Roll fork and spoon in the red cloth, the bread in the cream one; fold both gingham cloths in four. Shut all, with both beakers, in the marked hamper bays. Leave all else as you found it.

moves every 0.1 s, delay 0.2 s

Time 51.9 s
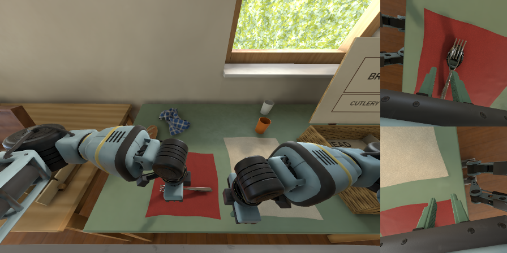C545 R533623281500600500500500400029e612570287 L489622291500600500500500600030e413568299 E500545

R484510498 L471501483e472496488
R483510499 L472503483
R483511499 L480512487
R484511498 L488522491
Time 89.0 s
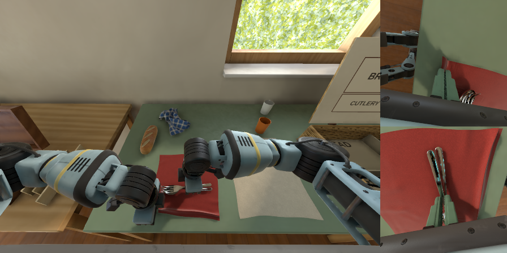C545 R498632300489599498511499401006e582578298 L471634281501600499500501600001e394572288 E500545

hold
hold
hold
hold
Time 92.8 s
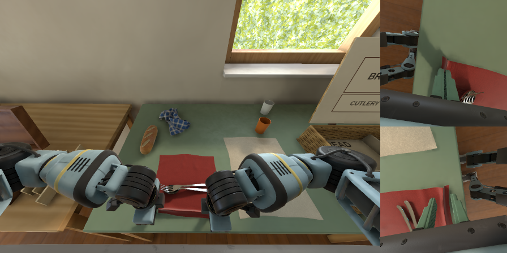C545 R519633278500600500501500400029e596580293 L471634281501600499500501600001e394572288 E500545

R500506499
R500504500500501500494
R500502501
R500501502500500500489
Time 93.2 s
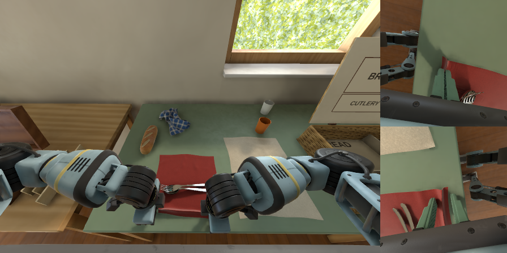C545 R519636277500600500500500400029e596582292 L471634281501600499500501600001e394572288 E500545

R500500503
R500500503500500500494
R500500503e501496502
R500500503500500500496
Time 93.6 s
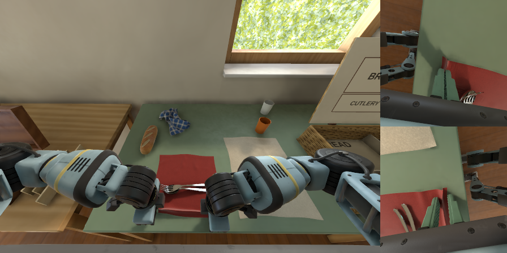C545 R519636278500600500500500400012e596582292 L471634281501600499500501600001e394572288 E500545

R500500503
R500500503500500500495
hold
R500500502
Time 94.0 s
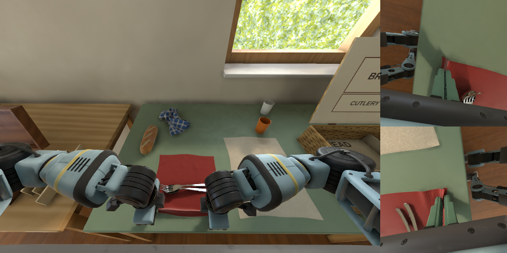C545 R519636280500600500500500400002e596581292 L471634281501600499500501600001e394572288 E500545

hold
hold
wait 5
R500498502499500500500 L500498502498500500500
R499495504497500500500 L501495504496500500500
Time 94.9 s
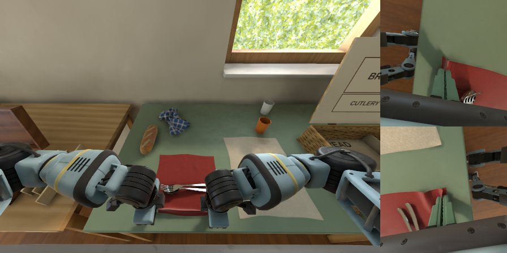C545 R519636280500600500500500400001e596581292 L471634281501600499500501600001e394572288 E500545

R499493506495500500500 L501493506495500500500
R499492507494499500500 L501492507494500500500
R499491508493500500500 L500492508493500501500
R499492509492500500500 L500492508492500500500
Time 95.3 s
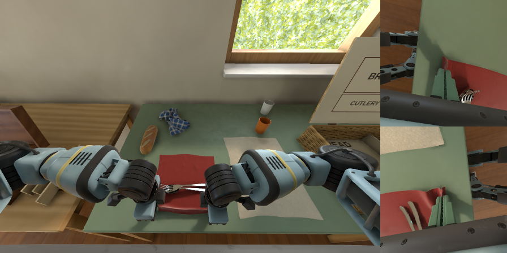C545 R519634282500600496500496400001e596579293 L471632282500600494500506600001e394571289 E500545

R500493510492500500500 L500493509492500500500
R500494510492500500500 L500493509492500500500
R500494511492500500500 L500493509492500500500
R500495511492500500500 L500494509492500500500
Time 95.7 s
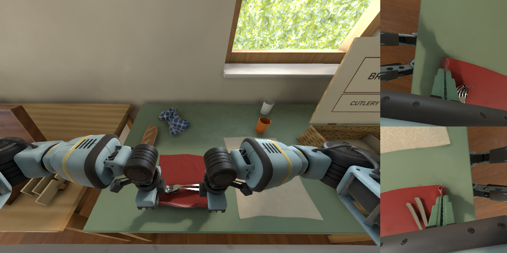C545 R519631286500599485500485401001e596577294 L471629286500599483500517599001e394569290 E500545

R500497510492500500500 L500496509492500500500
R500498510491500500500 L500497509492500500500
R500499511490500500500 L500498509492500500500
R499500511491500500500 L500498508491500500500
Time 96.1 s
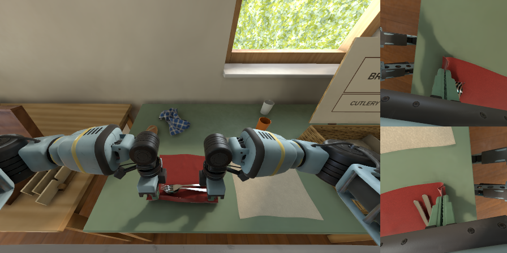C545 R519629290500596473500473404001e596576294 L471626290500596471500529596001e396568291 E500545

R499500510491500500500 L500498508491500500500
R500499510491500500500 L500498509491500500500
R500500511491500500500 L500499509492500500500
R500502511491500500500 L500501508492500500500
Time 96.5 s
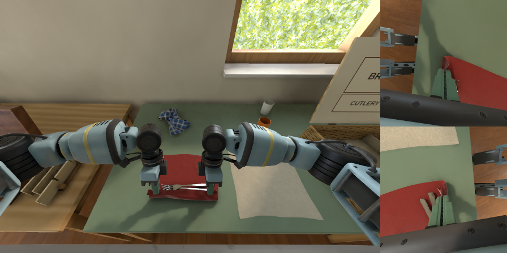C545 R518629295500591460500460409001e593577295 L471625294500591459500541591001e398569292 E500545

R500503511491500500500 L500502508491500500500e509501504
R500503511492500500500 L500502508491500500500
R500504512492500500500 L499502508492500501500
R500504511492500500500 L500503508492500500500
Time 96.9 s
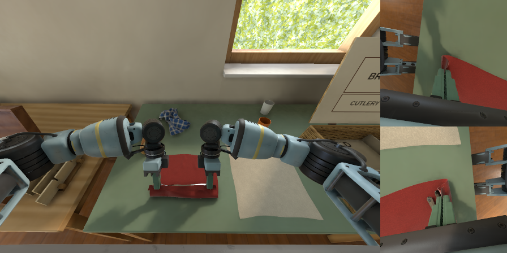C545 R518629299500585447500447415002e589578296 L471625297500585447500553585001e402570294 E500545

R500503509493500500500 L500502507493500500500
R500501506495500500500 L500501505495500500500
R500501503 L500501502497500500500
R500500500499500500500 L500500500
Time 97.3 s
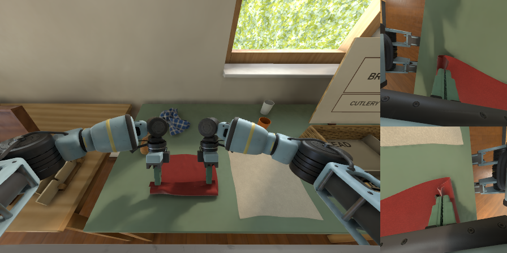C545 R518631304500578438500438422002e584579297 L471626301500578438500562578001e406571295 E500545

hold
R500500500
hold
R500501501 L500501501
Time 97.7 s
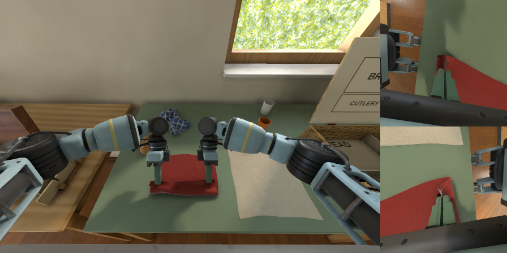C545 R518631305500577436500436423002e583580297 L471626301500576436500564576001e407572296 E500545

R500502502 L500501503
R500502504 L500502504
R500502505 L500502505
R500502504 L500502504500499500500
R500502503e499497502 L500501503
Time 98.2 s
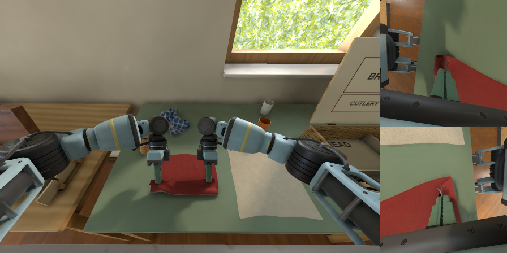C545 R518632306500577436500436423002e582580298 L471627302500576436500564576001e408572296 E500545

hold
hold
hold
hold
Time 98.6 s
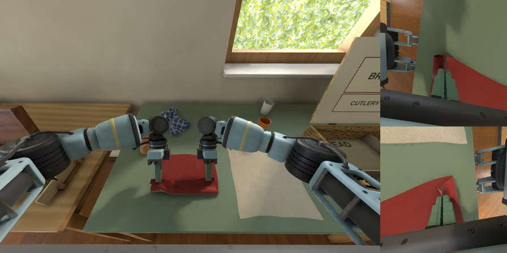C545 R518632307500577436500436423002e581579298 L471627304501576436500564576001e408572296 E500545

R501500500500500500514 L500501500500500500514
hold
R500500500 L500500500
hold
hold
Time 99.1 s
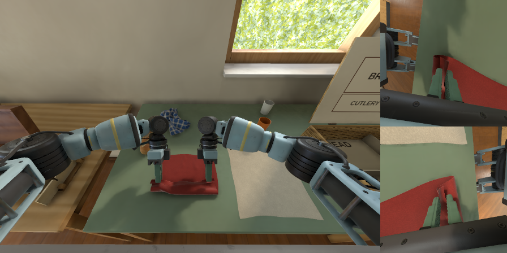C545 R519632307500577436500436423015e581579298 L471627304501577436500564577015e408572296 E500545

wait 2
R500500503 L500501503501500501500
R500500507502500500500 L499503506502500501500
R500501510503501500500 L499504510503501500500
R500501512504501500500 L500505512503501500500
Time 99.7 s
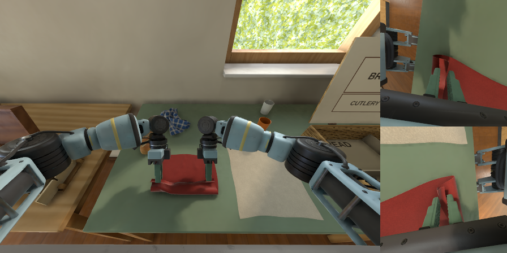C545 R518632308500577436500436423016e581579298 L471627304500577436499564577015e408572296 E500545

R500501513506500500500 L501504514505500500500
R500500512507500500500 L500503514506500500500
R500500511508500500500 L499502514508500500500e500492502
R500500511508500500500 L500501514508500500500
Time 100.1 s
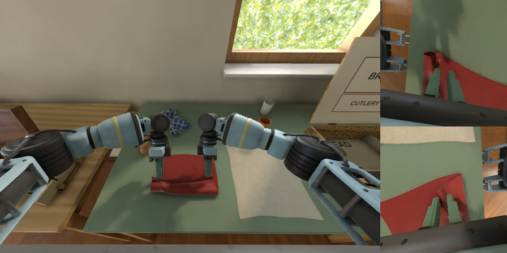C545 R518632313500581442500442419016e580577299 L471629310500581441500559581015e410572297 E500545

R500499511508500500500 L500499514509500500500
R500498510508500500500 L500500513508500500500
R500495508508500500500 L500497512508500500500
R500494507508500500500 L500495510509500500500
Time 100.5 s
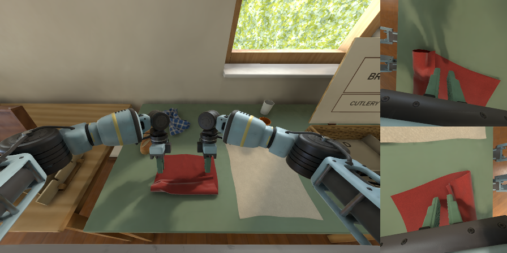C545 R518632318500588452500452412016e581575299 L471630316500587451500549587015e410569297 E500545

R500494507508500500500 L500494508509500500500
R500494506508500500500 L500494508508500500500
R500494507508500500500 L500494509508500500500
R500493507508500500500 L500494509508500500500
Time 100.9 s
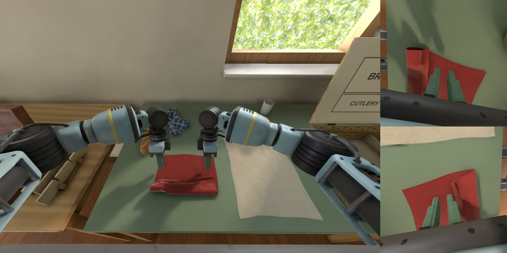C545 R518630321500592461500461408016e583573300 L471628319500592461500539592015e408567297 E500545

R500493507508500500500 L500494508508500500500
R500494507508500500500 L500494508508501500500
R500495505506500500500 L500495507507500500500
R501496504504500500500 L500497505505500500500
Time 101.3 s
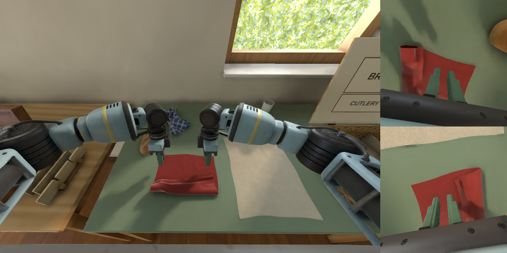C545 R518627324500597474500474403016e586570300 L471625323500597474500526597015e406564297 E500545

R501498503503500500500e502494501 L500499503503500500500
R500499501
hold
hold
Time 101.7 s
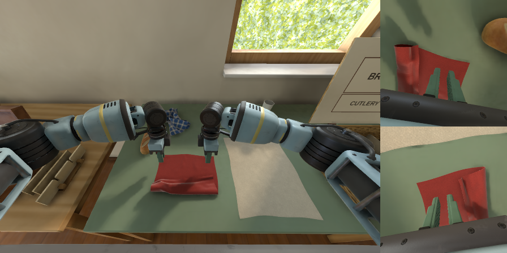C545 R519626326500598480500480402016e587568300 L471624325500598481500519598015e405563297 E500545

R500503503502500500514 L500503503502500500514
R501506507504500500500 L500506507504500500500
R501509510506500499500 L500509511506500500500
R501511513508500499500 L500511513507500500500
R501511513508500500500 L500512514508500500500
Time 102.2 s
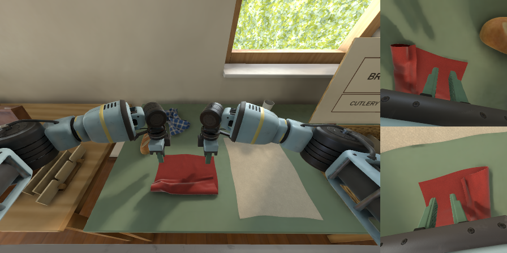C545 R519626326500598482500482402027e587568300 L471625326500598483500517598022e405563297 E500545

R502511513508500500500 L500512514509500500500
R501509511507500500500 L500510512507500500500e499500500
R500507508505500500500 L499508509505500499500
R500503504503500500500
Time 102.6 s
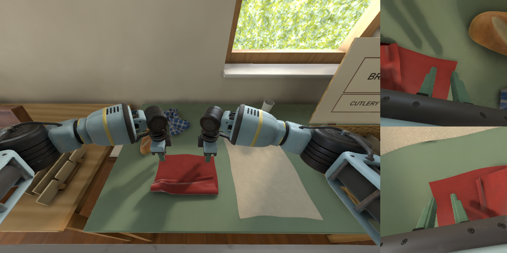C545 R519631332500600494500494400030e588569299 L471630333500600495500505600029e405565297 E500545

R500501502 L500501502501500500500
hold
hold
R501501499 L501502499
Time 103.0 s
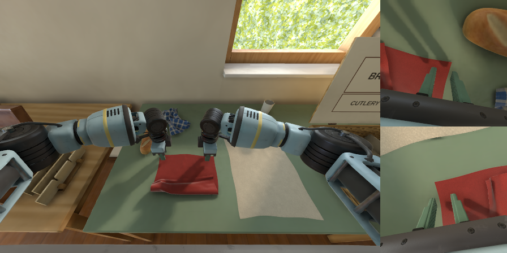C545 R519633335500600500500500400030e588570299 L471632335500600500500500600029e405565297 E500545

R502503498 L502503498
R503505496 L503505498
R504506496500499500500 L504506498
R503506497 L504506498
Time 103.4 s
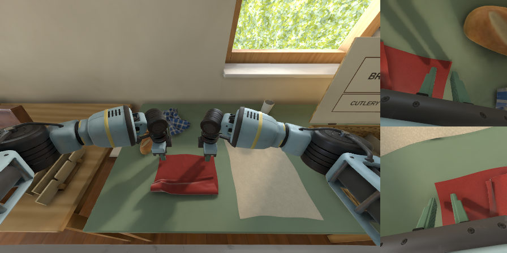C545 R520633334500600500500500400030e588570299 L472633335500600500500500600029e406565297 E500545

R502504498 L503504499
R501502499
L501501500
hold
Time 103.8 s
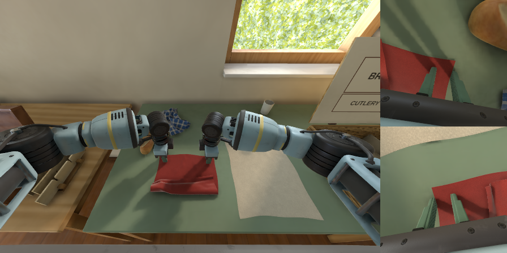C545 R521636333500600499501499400030e590571298 L473635334500600499500501600029e407566297 E500545

hold
R500500500
R500501500
R500503500 L500502500
R500504500 L500503500
R500504500500500500494 L500503500500501501494
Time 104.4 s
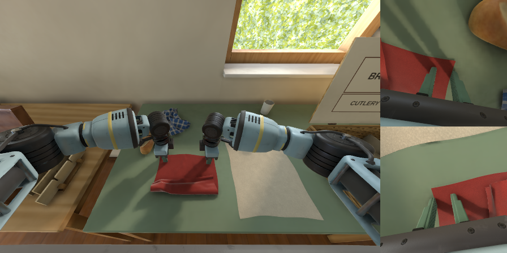C545 R521636333500600500501500400030e590572298 L474635334500600500500500600029e407566297 E500545

hold
R500504500500500500494 L500503500500500500493
hold
R501504499499500500493 L499503499500500500493
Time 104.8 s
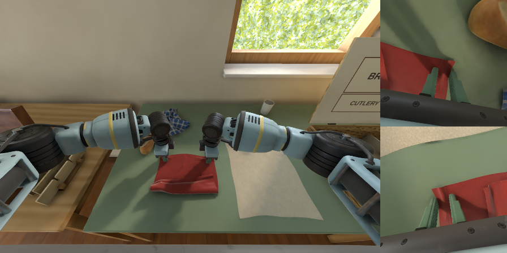C545 R521636333500600500501500400023e590572298 L474635334500600500500500600024e407566297 E500545

hold
hold
hold
R501503500 L499504500
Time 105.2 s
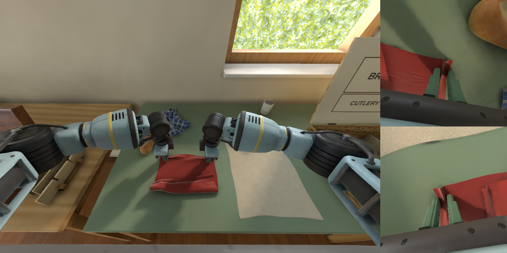C545 R521636333500600500501500400016e590572298 L474635334500600501500499600016e407567297 E500545

hold
L499503500
R500504500
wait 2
R501504499500500500494 L499503500500500500494
L499504500
L499504500499500501494
R500503500499500500497
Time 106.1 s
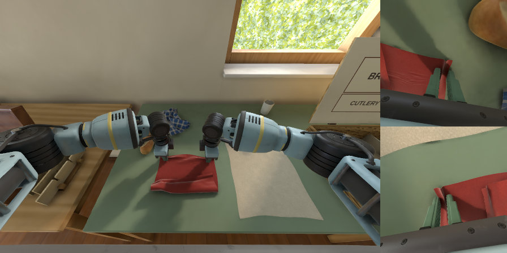C545 R521636333500600501501501400010e590572298 L474635334500600501500499600010e407567297 E500545

R500504500 L499503500
R500504500499500500504 L499503500500500500500
R500504500500500499495 L499503500500500500495
hold
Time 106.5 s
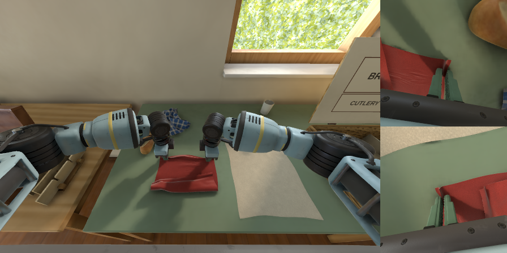C545 R521636333499600500501500400005e590572298 L474635334500600500500500600009e407567297 E500545

hold
R501503500499500500500 L499504500
hold
R501504500
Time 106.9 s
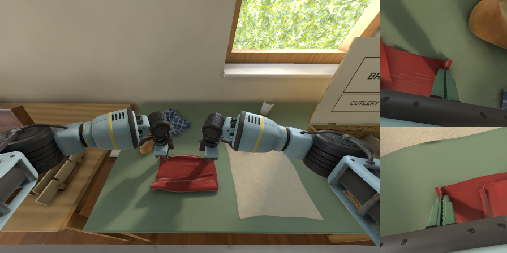C545 R521636333500600501501501400002e590572298 L474635334500600500500500600002e407567297 E500545

hold
L499503500
hold
L499504500
hold
hold
hold
L499503500
hold
hold
L499504500
R501503500
hold
R500504500
hold
L499503500
hold
L500504500
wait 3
